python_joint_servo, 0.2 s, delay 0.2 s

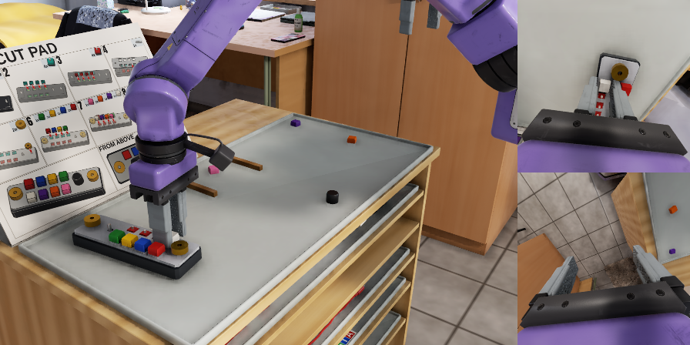R joints 105 42 91 98 60 123 -166, 501 -160 228, 0 0 -100, 0 100 0, 94. L joints 144 31 -43 95 21 -46 -23, 355 609 46, 0 0 -100, -39 92 0, 24. Torso joints 680. Base. Camera -257 939 469, 70 -57 -43, -63 -77 -1
right.servo_j([1.832, 0.738, 1.586, 1.710, 1.046, 2.150, -2.896])
right.gripper.move(0.094)
left.servo_j([2.510, 0.538, -0.757, 1.665, 0.373, -0.795, -0.410])
left.gripper.move(0.024)
torso.move(0.680)
base.move(0.000, 0.000, 0.000)

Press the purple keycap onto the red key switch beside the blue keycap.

right.servo_j([1.832, 0.739, 1.586, 1.712, 1.046, 2.149, -2.895])
left.servo_j([2.531, 0.522, -0.770, 1.672, 0.376, -0.815, -0.402])
left.gripper.move(0.022)
